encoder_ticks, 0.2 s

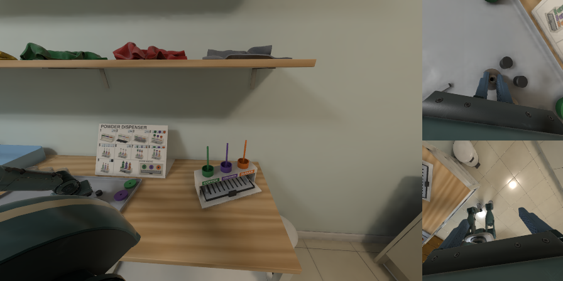R joints 155 38 -125 81 -44 109 -145, 404 -255 497, 0 0 -100, 0 -100 0, 110. L joints 57 110 -108 80 75 -24 -109, 145 791 25, 12 49 -86, 98 -21 1, 17. Torso joints 414. Base. Head 34 27. Camera 105 51 553, 74 50 -45, 56 -83 0
3812,2479,628,2975,1542,3283,404,110,2691,3296,815,2957,2896,1770,803,17,414,0,0,2048,2437,2352

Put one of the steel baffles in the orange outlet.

3812,2479,627,2975,1542,3283,404,110,2691,3301,821,2961,2899,1765,798,9,414,0,0,2048,2437,2352
